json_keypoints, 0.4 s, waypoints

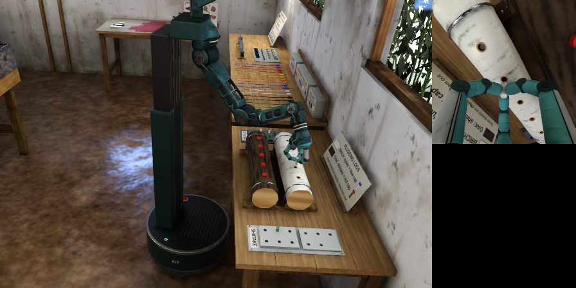R 578 -238 164, 0 0 -100, -64 77 0, 7, tips 0 -12 135, 10 6 136, -11 6 135. Base. Camera 475 -1667 1063, -16 84 -51, 98 22 5
{"arm": {"points": [577.4, -237.7, 284.4, 586.2, -248.2, 164.4, 568.9, -227.3, 164.4], "thumb": [0.0, -11.6, 135.3], "index": [9.9, 5.7, 135.6], "middle": [-10.9, 6.3, 135.4]}, "base": [0.0, 0.0, 0.000]}

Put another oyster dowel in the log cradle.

{"arm": {"points": [576.8, -237.1, 273.5, 583.2, -244.8, 153.5, 570.5, -229.4, 153.5], "thumb": [0.0, -7.2, 132.2], "index": [2.9, 1.7, 130.8], "middle": [-3.7, 1.8, 130.1]}}
